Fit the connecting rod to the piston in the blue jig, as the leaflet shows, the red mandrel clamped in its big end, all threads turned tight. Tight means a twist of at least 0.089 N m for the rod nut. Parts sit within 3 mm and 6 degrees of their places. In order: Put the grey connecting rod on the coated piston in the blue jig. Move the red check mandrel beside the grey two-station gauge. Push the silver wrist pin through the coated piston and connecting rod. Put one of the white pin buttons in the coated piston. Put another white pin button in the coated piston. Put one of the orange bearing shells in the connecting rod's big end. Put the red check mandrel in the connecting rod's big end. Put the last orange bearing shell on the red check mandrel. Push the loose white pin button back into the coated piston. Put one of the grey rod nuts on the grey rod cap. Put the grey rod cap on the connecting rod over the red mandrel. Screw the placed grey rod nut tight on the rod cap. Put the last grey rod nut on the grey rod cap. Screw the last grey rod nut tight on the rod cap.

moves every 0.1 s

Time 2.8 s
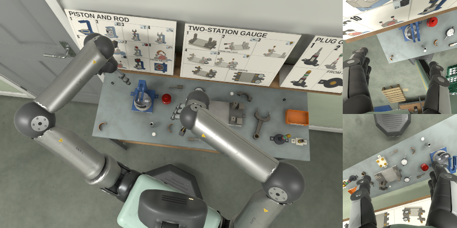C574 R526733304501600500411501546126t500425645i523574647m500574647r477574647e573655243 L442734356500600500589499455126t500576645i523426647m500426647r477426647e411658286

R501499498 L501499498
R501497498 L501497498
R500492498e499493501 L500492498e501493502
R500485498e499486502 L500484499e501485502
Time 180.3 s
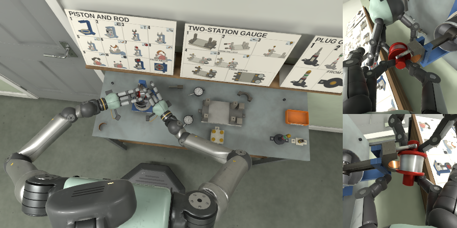C574 R473784354438498579506400502042t500470645i523603629m500530645r477603629e574749263 L459773349587526542459584535016t500519645i523421645m500485645r477421645e345750262

Rm500522500 Lt500480491m500527487
Lm500527487r500499500
Rm500509500 Lt500479490i500499499m500528486r500498499
Rt500498500m500503501 Lt500478490i500498499
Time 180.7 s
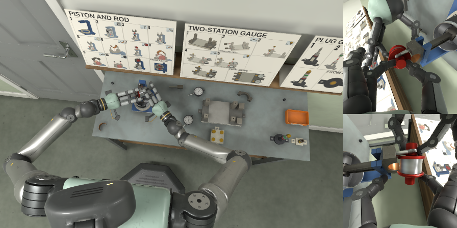C574 R473784353438498578506400502065t500464645i523603629m500547645r477603629e574749263 L459773349587526542458584535015t500518645i523421645m500486645r477421645e345750262

Rm500500501 Lt500477489m500530484
Rt500499500m500498501
Rm500496501 Lt500476488m500531483
Rm500495501 Lt500475488i500501500m500532482r500501500
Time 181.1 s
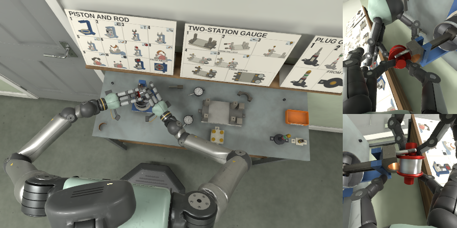C574 R473784353438498578506400502064t500463645i523603629m500544646r477603629e574749263 L459774349587526542458584534015t500518644i523419644m500486645r477420644e345750262

Rm500494501 Lt500475487m500533481
Rm500494501 Lt500474487i500502501m500534481
Rm500493501 Lr500501501
Rm500493501
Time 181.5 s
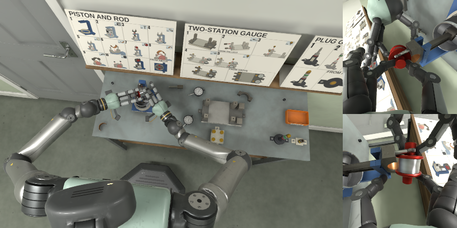C574 R473783353438497578506400502060t500463645i523603629m500540647r477603629e574749263 L459774349587526542458584534014t500518644i523421644m500486645r477421644e345750262

Rm500493500
Rm500493500
Rm500493499
Rm500492499
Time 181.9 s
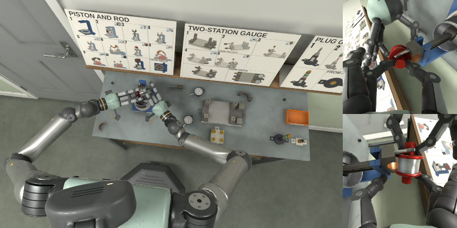C574 R473783354438497578506400502058t500463645i523603629m500538647r477603629e574749263 L459774349587526542458584534014t500518644i523422645m500486645r477422645e345750262

R498502496
R502502495m500492499
R507501494m500494499
R513501491e510493497
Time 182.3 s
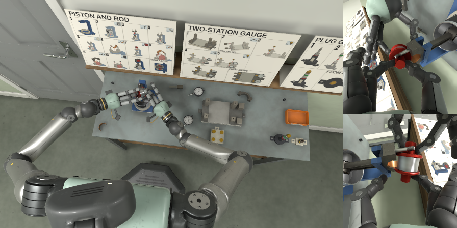C574 R475784352438498578506400502051t500463645i523603629m500531646r477603629e575748262 L459774349587526542458584534014t500517644i523422645m500485645r477422645e346750262

R518500488m500499499
R522499483m500502500
R524501478m500505501
R525501477
